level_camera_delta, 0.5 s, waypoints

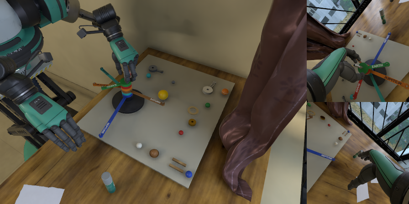R -248 470 317, 0 100 0, 86 0 -50, 96, tips 15 -12 123, 21 106 124, 4 106 125, -13 107 122, -28 104 102. L -108 488 582, 0 100 0, -64 0 77, 42, tips 15 -17 124, 24 -73 125, 6 -74 125, -10 -42 56, -22 -42 51. Base. Camera 641, 0 74 68, 100 0 0

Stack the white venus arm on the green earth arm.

R501500499500500500500 L587471515500478500512t500504500i500493500m500493501r500502507l500502506 B500500500
